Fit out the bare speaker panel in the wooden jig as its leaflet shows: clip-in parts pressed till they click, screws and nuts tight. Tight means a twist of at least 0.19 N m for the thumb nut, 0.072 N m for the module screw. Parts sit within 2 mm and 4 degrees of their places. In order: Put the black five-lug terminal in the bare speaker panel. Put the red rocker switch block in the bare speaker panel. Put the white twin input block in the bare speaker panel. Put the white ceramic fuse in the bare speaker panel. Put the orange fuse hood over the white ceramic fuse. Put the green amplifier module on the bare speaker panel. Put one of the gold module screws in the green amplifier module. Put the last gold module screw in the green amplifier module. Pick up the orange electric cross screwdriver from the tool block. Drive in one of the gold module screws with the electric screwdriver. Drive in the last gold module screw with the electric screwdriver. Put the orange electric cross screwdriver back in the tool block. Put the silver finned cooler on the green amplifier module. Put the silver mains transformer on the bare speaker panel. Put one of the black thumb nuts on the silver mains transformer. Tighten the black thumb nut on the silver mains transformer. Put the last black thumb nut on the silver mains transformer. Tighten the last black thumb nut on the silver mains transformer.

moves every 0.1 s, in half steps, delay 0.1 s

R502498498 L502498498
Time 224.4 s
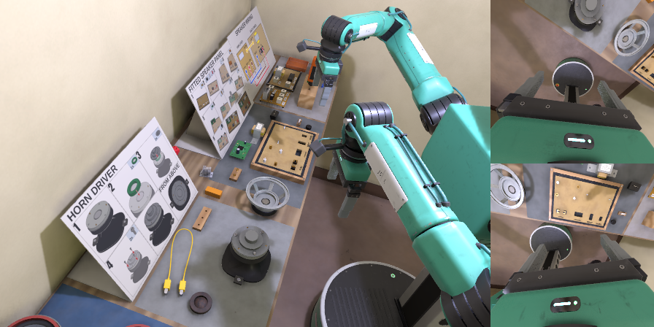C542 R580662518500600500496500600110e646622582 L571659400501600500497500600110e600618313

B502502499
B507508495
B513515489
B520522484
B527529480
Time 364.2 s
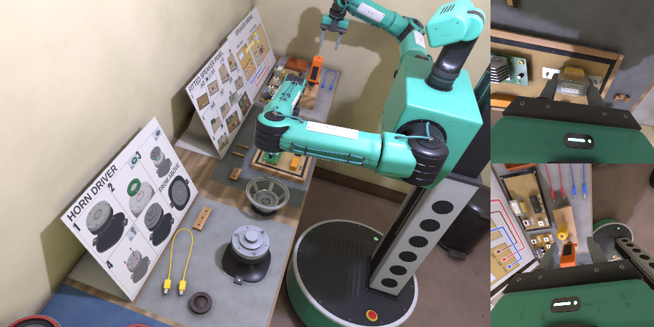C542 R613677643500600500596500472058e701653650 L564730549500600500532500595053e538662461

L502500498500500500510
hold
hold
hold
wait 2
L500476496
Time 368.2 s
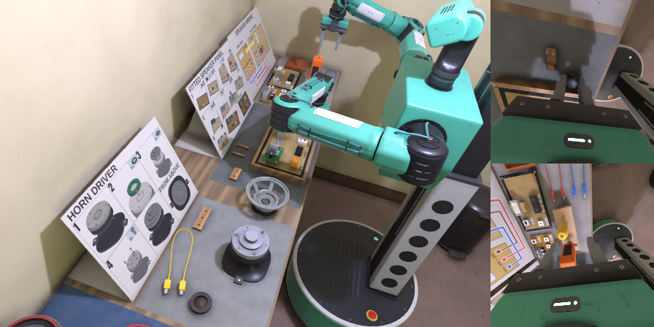C542 R613677643500600500596500472058e700653650 L595736569500600500595500468023e551664489

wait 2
L502486498
L502472498
L502450498
L500430496500498500500
L495410490500486500500e493452495
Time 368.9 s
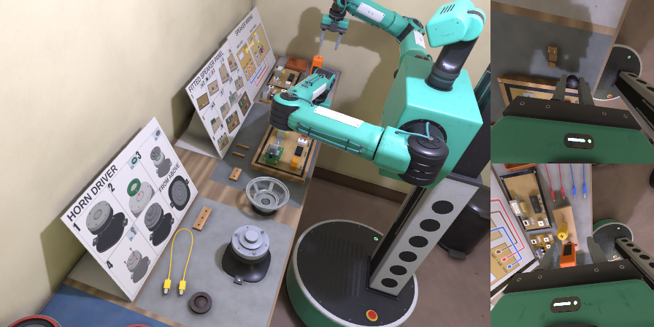C542 R613677643500600500596500472058e700653650 L595728569500600500595500468023e550660488

L486406483500468500500e489446487
Re500498500 L473432472500440500500e484462473
L462464461500414500500e479482462
L456486458500402500500e476496454
L456494456500400500500e478494454
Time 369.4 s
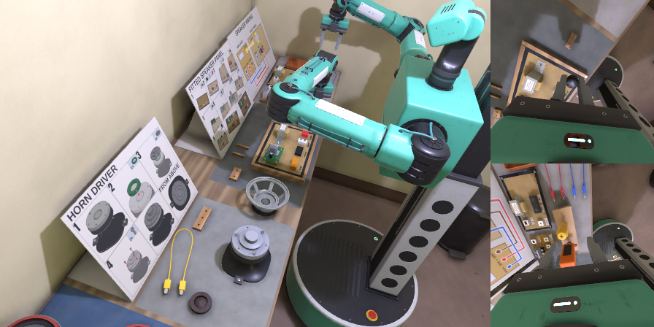C542 R613677643500600500596500472058e700653650 L588711563500600501598500520023e545651479

L458498456500400500500e477494450
L458498458500400500500
L456498458500400500500
L456500456502400500500
L456498456502402500500e483500447
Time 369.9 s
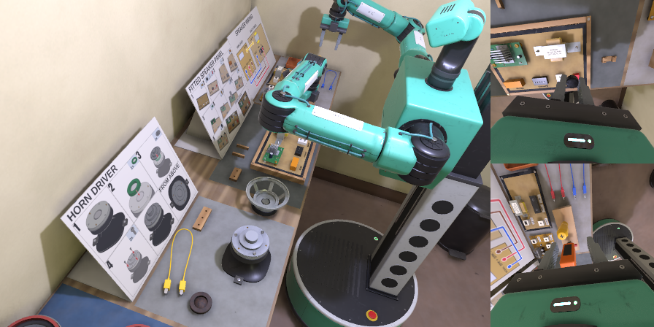C542 R613677643500600500596500472058e701653650 L577711553500600500549500587023e540650468

L458498456500400500500e485496449
L458498458500400500500e488498451
L458500460500402500500e490498453
L463508463500414500500e492504461
L469516469500426500500e493508462
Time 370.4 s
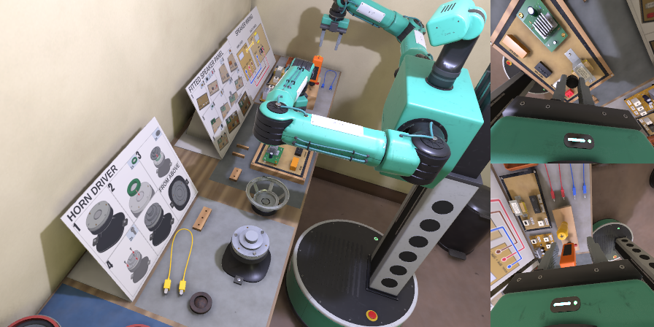C542 R613677643500600500596500472058e701653650 L565711542500600500458500591023e536649454

Re496500500 L480530478500452500500
L491540489500478502500
L498544496500492502500e500522500
L500538498
L502524498
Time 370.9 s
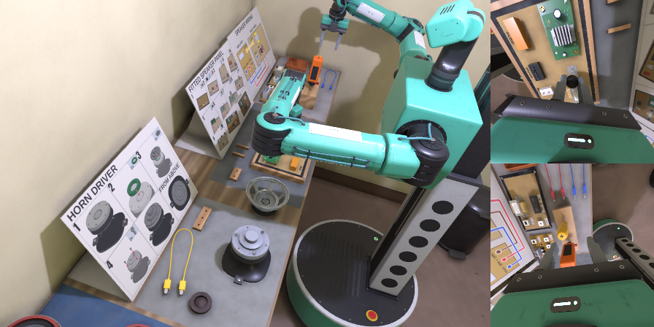C542 R613677643500600500596500472058e701653650 L560720537500600499426500567023e535654448

L502508498
hold
hold
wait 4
L500504498502498498500
L500510500
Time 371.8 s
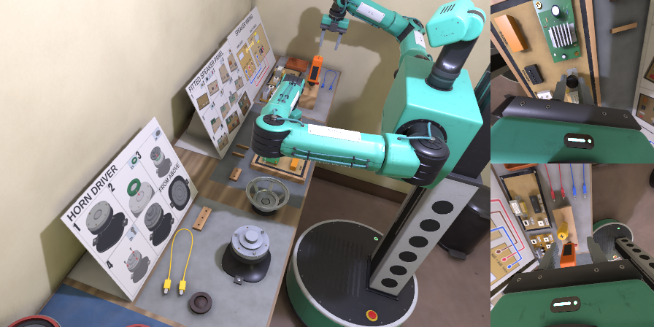C542 R613677643500600500596500472058e701653650 L560723537500600499426500568023e535656449

L502512500502500498500
L502514498
L502518498
L502518498
L502510498
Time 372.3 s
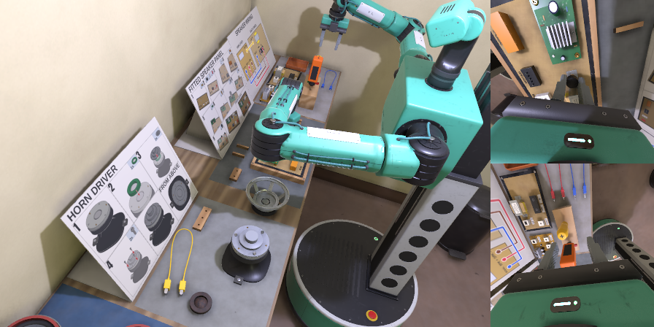C542 R613677643500600500596500472058e701653650 L560727537501600500426501567023e536659448

hold
hold
L502500498500548500500
L502498498500598500500e501490508
L500498498500614500500
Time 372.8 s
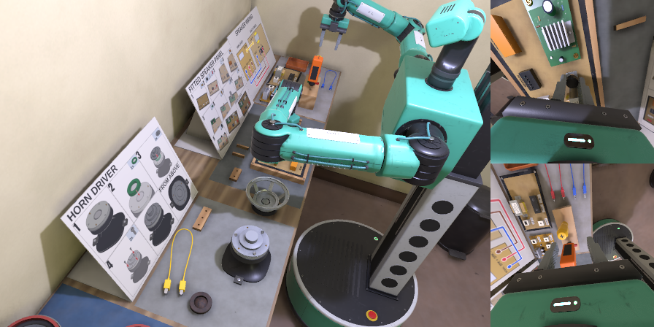C542 R613677643500600500596500472058e701653650 L560729537501600500436501577023e536660448

L500498500498616500500
L500498500498614500500e501492510
L500498500500616500500
L502498500500614500500e501492506
L502498500498616502500
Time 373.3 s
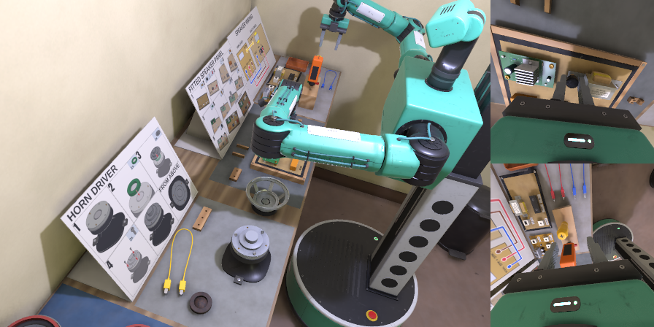C542 R613677643500600500596500472058e700653650 L560729537501600499539500592023e536657449

L502500500498616502500
L502500500498616500500e501494506
L502498500498616500500
L502500500498616500500e501490506
L504500500500616500500
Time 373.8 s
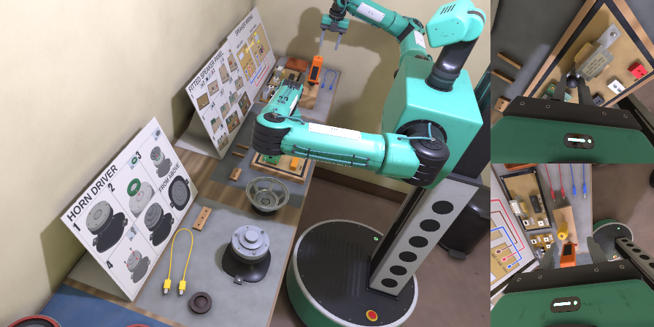C542 R613677643500600500596500472058e701653650 L560729537500600499600500497023e536655450

L504500500500616500500
L504500500500616500500e500494504
L504500500500616500500
L504500500500616500500
L504500500500616500500e500498502
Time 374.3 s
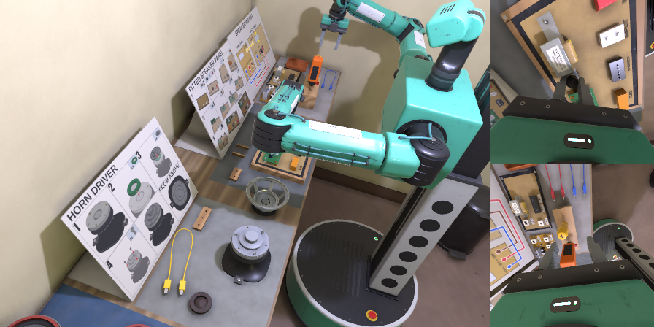C542 R613677643500600500596500472058e701653650 L560729537499600500553500415023e536653450

L504500498500616500500
L504500498500616500500e500496500
L504500498498616500500
L504500498498614500500
Re496500500 L504500498498616500500e500496502
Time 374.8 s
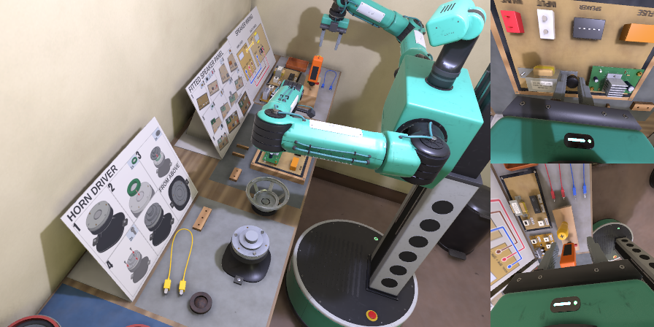C542 R613677643500600500596500472058e701653650 L560729537499600501448501415023e536652450

L504500498500608500500
L504500498500574500500
L504500498500534500510
L504500498500510500507
hold
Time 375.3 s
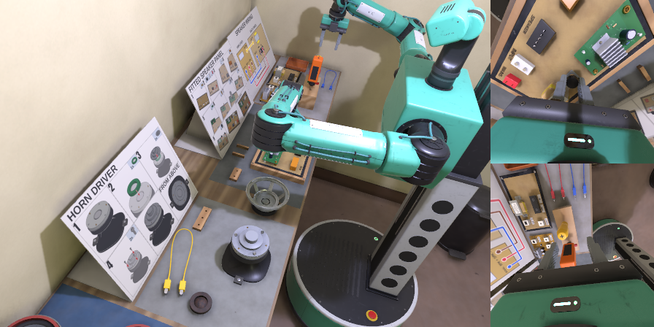C542 R613677643500600500596500472058e701653650 L560729537500600502403501476031e536652449

L500498498500500500500
L500492498500498500500
L500466498500480500500
L500442496500458500500e502464500
L502456496500426500500
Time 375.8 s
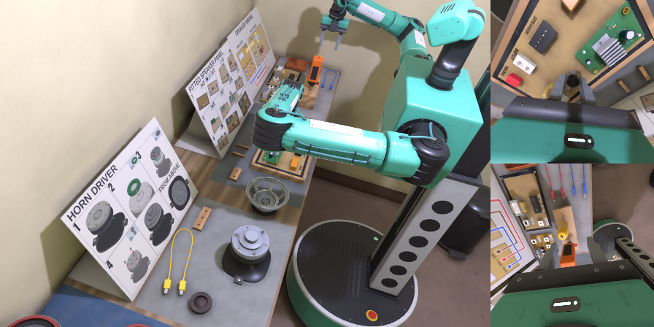C542 R613677643500600500596500472058e701653650 L560726537500600501404501471030e536651449

L502482498500400498500
L502496498500386498500e500500504
L500500498500384498500
L502500498500384500500e500496504
L502498498500384500500
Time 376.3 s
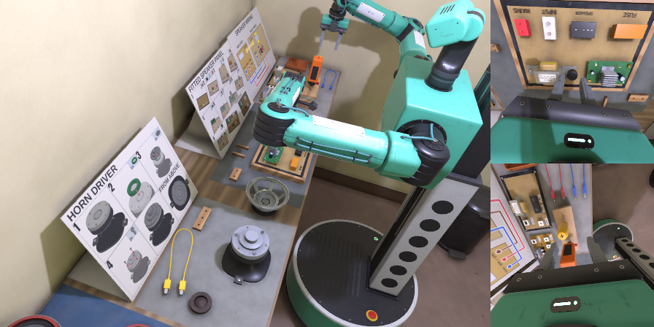C542 R613677643500600500596500472058e701653650 L560721537501600501475501403030e536646449

L502498498500386500500e500496502
L500500498502384500500
L500498500502384500500e500498502
L502498498500384498500
L502498498500384498500e500498504
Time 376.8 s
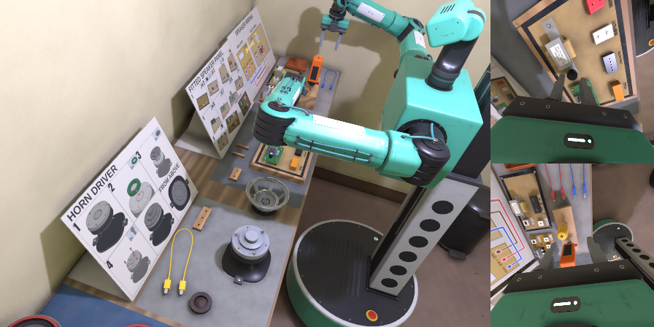C542 R613677643500600500596500472058e701653650 L560721537500600501567501426030e536646449

L502498498500384500500
L500498498500386500500e503492506
L502500498502384500500
L502498498502384500500
L502496498502384500500e500496504
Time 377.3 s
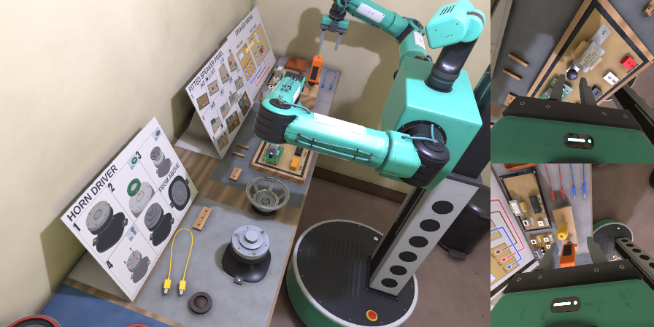C542 R613677643500600500596500472058e700654650 L560721537500600500597500525030e536645450

L502498498500384498500
L502498498500384498500e500496504
L502500498502384500500
L500498498502384502500e503490506
L500498498500384500500
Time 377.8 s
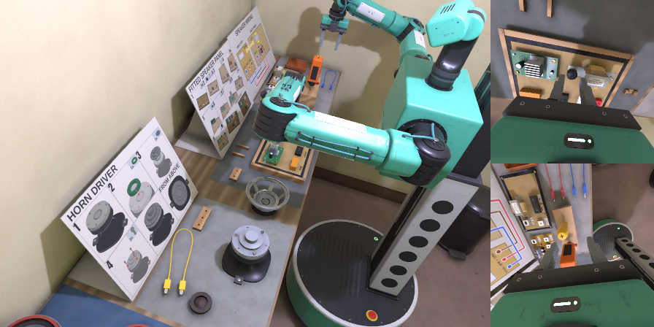C542 R613677643500600500596500472058e701653650 L560721537500600500521500598030e536643450

L502502498500390500500
L502526498502422500500
L502546498502454500500
L500538498500474500500e499518506
L500518498500484500500e501502506
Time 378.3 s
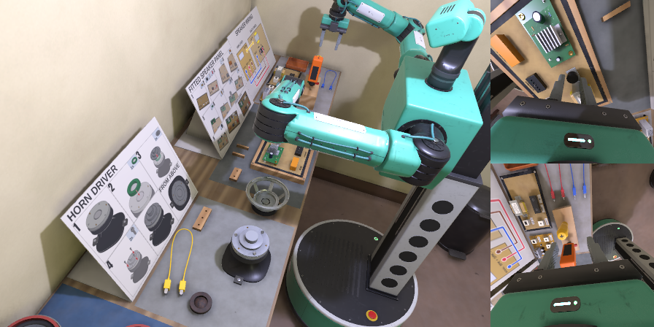C542 R613677643500600500596500472058e700653650 L560726537500600500442500582030e536646451

L502504498e500504502
Le500502500
hold
hold
L502498498500500500483
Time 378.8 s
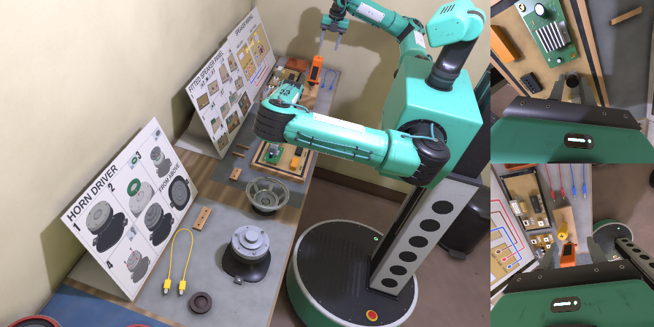C542 R613677643500600500596500472058e701653650 L560729537500600500437500577030e536646452

hold
hold
hold
L502498498500508500500
L502498498500548500500
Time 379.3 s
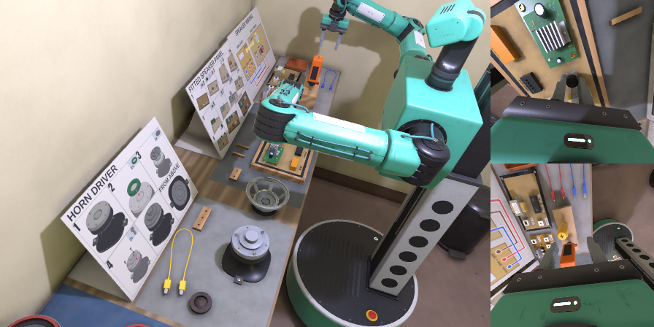C542 R613677643500600500596500472058e701653650 L560729537500600500437500577023e536646452

L502498498500590500500
L502498498500608500500e500502502
L502498498500610500500
L502498500500612500500
L502498500500612500500e500502502
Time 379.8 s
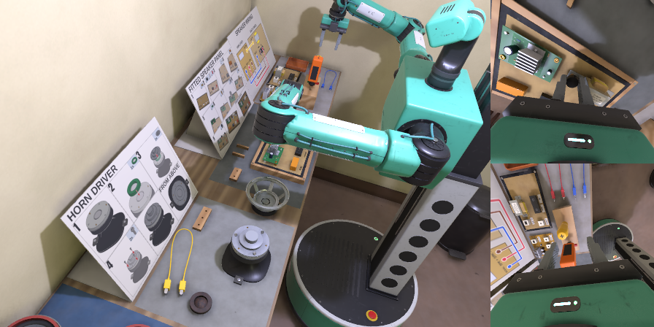C542 R613677643500600500596500472058e701653650 L560729537500600500519500598023e536647451

L502498500500614500500
L502500500498612502500e500500504
L502500500498612502500
L502500500500614500500e500502502
L502500500500612500500
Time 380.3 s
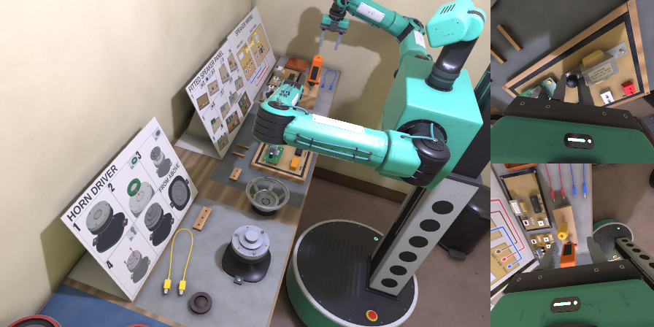C542 R613677643500600500596500472058e701653650 L560729537500600500591500541023e536647451

L502500500498614500500
L502500500500612500500e500502504
L502500500500612500500
L504500500500612500500
L504500500500612500500e500502502
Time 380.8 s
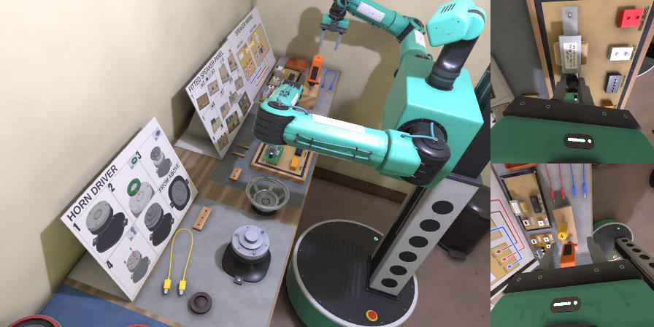C542 R613677643500600500596500472058e701653650 L560729537500600500580500439023e536647451

L504500500500612500500
L504500500498612500500
L504500500498612500500e500502504
L504500500500614500500
L504500498500614500500e500500502
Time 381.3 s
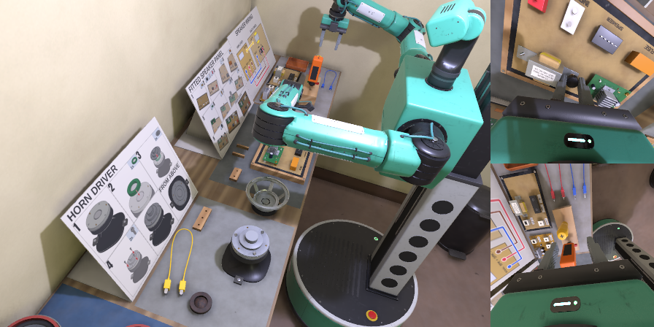C542 R613677643500600500596500472058e701653650 L560729537500600500486500401023e536648451

L504500498498612500500
L504500498498612500500
L504500498498604500500e500502502
L504500498498572500500
L504500498500534500510
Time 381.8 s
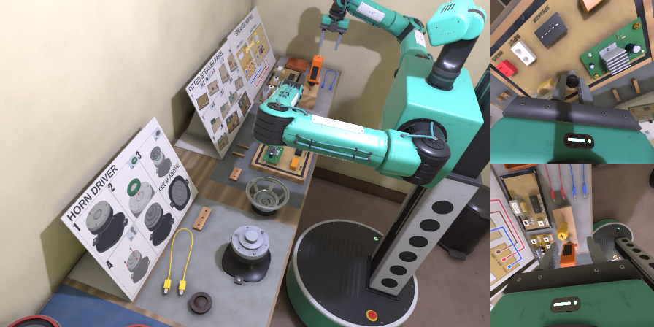C542 R613677643500600500596500472058e701653650 L560729537500600500407500462023e536648451

L502500498500512500507
hold
L502498498
L502492498500496500500
L502466498500480500500
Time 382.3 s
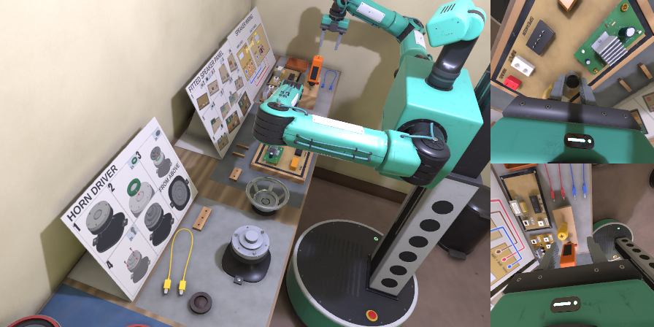C542 R613677643500600500596500472058e701653650 L560729537500600500403500477030e536648451

L502444496500458500500e501468494
L502458498500426500500e502472498
L500484498500398500500e502486504
L500498498500386500500e503492506
L500500498502386500500
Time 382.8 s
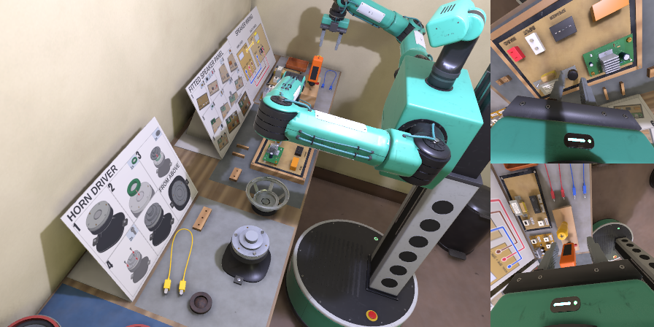C542 R613677643500600500596500472058e700653650 L560721537500600500436500423030e536642451

L502498498502384502500
L502498498500384500500e500496504
L502498498500384500500
L502500498500386500500e503488508
L502500498502384500500
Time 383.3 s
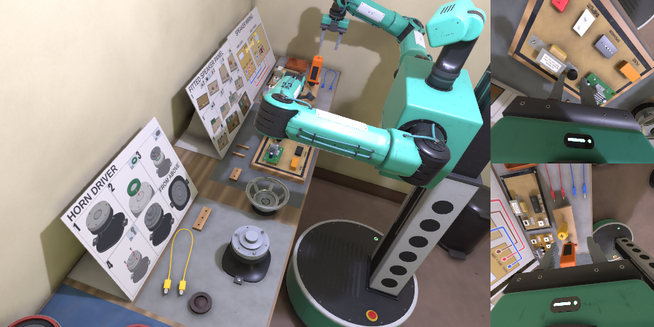C542 R613677643500600500596500472058e701653650 L560721537500600500529500404030e537641451

L500496498502384500500
L500498498500386500500e503490506
L502498498500384500500
L502498498502384500500
L502498498502384500500e503492506
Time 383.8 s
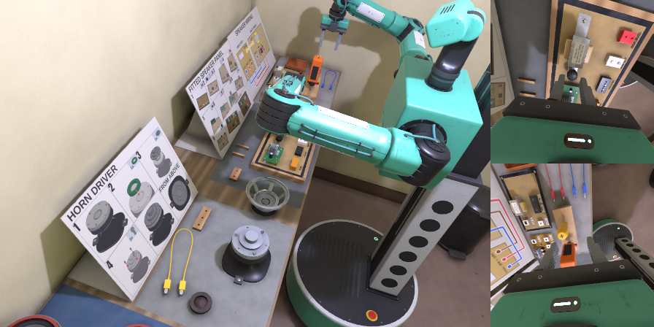C542 R613677643500600500596500472058e700653650 L560721537500600500598500482030e537638452

L500498496500384500500
L502498498500386500500e503490506
L502500498502386500500
L502498498502384500500e502490504
L500498498502384500500
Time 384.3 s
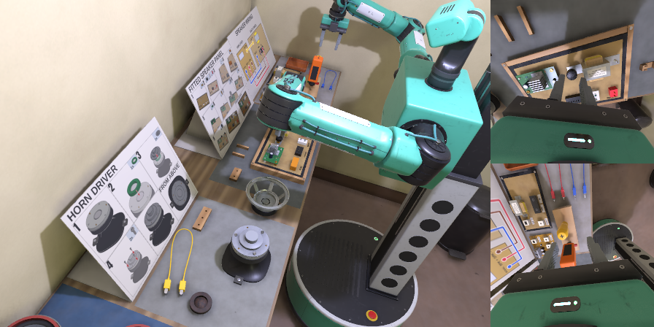C542 R613677643500600500596500472058e701653650 L560721537500600500561500579030e538635452

L500498498502384500500e505484508
L502498498500384500500
L502502498500392500500
L502526498502422500500e501506510
L502546498502454500500
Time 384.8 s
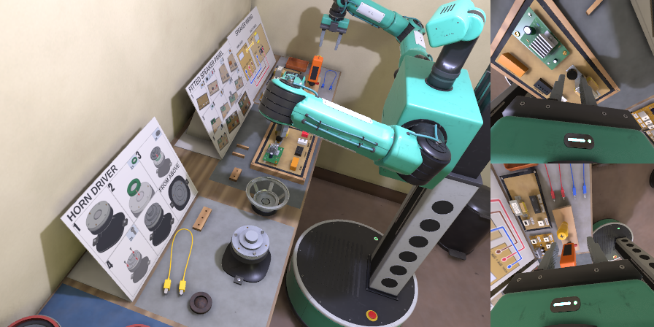C542 R613677643500600500596500472058e701653650 L560721537500600499459501591030e539632454

L502538498500474500500
L500518498500484500500
hold
hold
hold
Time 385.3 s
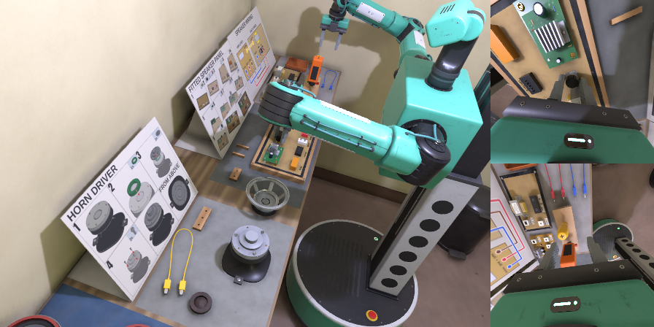C542 R613677643500600500596500472058e701653650 L560729537500600500436500577030e538635456

L502498498
L502498498500500500483
hold
hold
hold
L502498498500508502500
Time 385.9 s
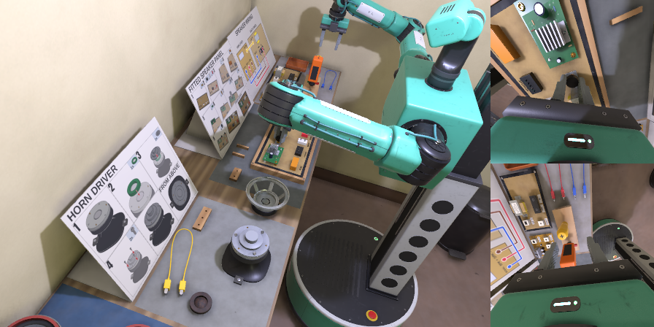C542 R613677643500600500596500472058e701653650 L560729537500600500437501577023e538635456

L502498498500548502500
L502498498500590500500e498510498
L502498498500608500500
L500498498500610500500e498512498
L500498498500612500500
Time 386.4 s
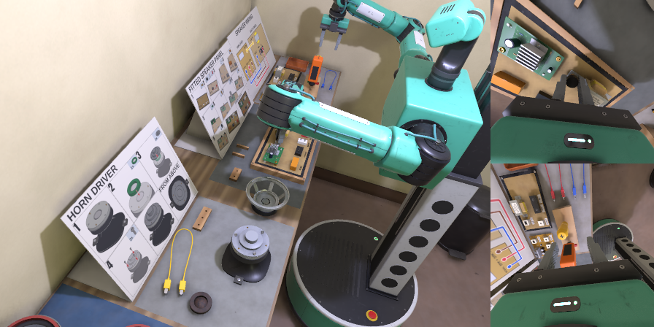C542 R613677643500600500596500472058e701653650 L560729537500600500499500600023e538636455

L500498498498612500500e498510500
L500498500498612500500
L502498500498610500500e498512500
L502498500498612500500e500506504
L502498500498614500500
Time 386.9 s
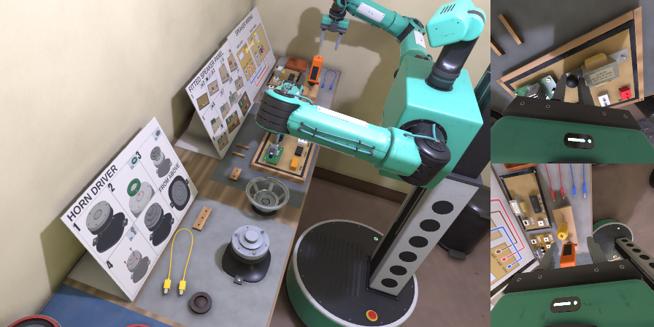C542 R613677643500600500596500472058e701653650 L560729537500600500586500550023e537639454

L502498500500612502500e500508504
L502498500500612502500
L502500500500612500500e498510500
L502500500500612500500
L504500500500612500500e500506504
